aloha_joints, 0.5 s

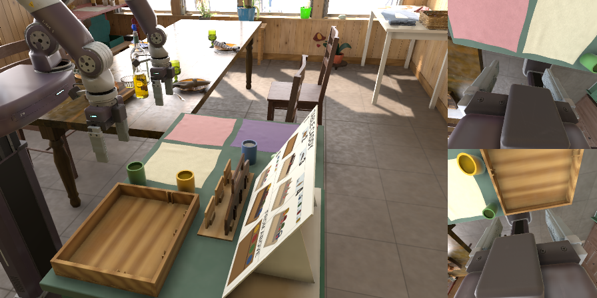R joints -5 26 17 101 0 37 7, 452 -155 1103, 0 0 -100, -3 -100 0, 94. L joints 18 28 21 106 0 25 -18, 409 300 1048, 0 0 -100, 0 -100 0, 94. Torso joints 862. Base. Camera 893 -814 1538, -19 83 -52, 98 21 -2
[0.310, 0.494, 0.362, 1.846, 0.001, 0.440, -0.311, 1.00, -0.085, 0.447, 0.293, 1.754, -0.002, 0.649, 0.116, 1.00, 0.862, 0.000, 0.000, 0.000]

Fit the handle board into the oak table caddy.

[0.310, 0.494, 0.362, 1.846, 0.001, 0.439, -0.311, 1.00, -0.143, 0.516, 0.277, 1.671, -0.003, 0.676, 0.473, 1.00, 0.862, 0.000, 0.000, 0.000]
